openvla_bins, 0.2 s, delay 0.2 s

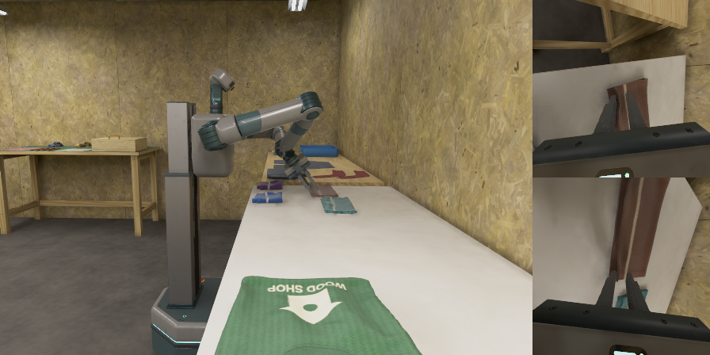R 242 62 1947, 60 79 11, 80 -59 -11, 22. L 247 26 2167, 60 79 12, 80 -59 -11, 22. Base. Camera 1206, 0 -99 -16

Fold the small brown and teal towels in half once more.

126 128 128 127 128 130 44 126 127 128 127 127 130 44 128 128 128
